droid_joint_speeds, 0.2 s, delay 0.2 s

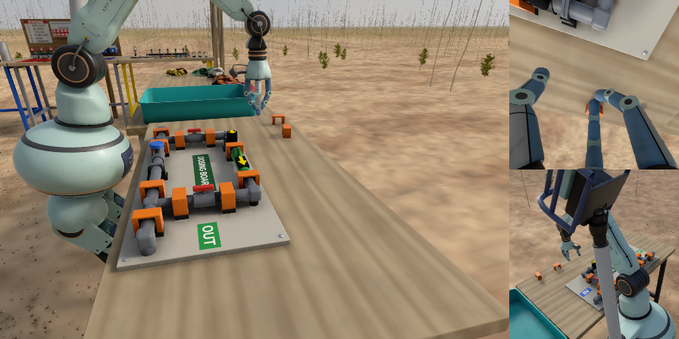R joints 4 24 95 0 51 -81, 501 -35 951, 1 -1 -100, 22 97 -1, 50, tips 0 -79 147, 9 5 147, -9 5 147. Torso joints 251. Base. Camera 265 -1022 1197, 20 88 -43, 98 -22 -1

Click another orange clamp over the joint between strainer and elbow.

[-0.29, 0.22, -0.37, -0.07, 0.16, -0.97, 0.65, 0.000, 0.000, 0.000, 0.000, 0.000, 0.000, 0.000, 0.000, 0.000, 0.000, 0.000, 0.000, 0.00]
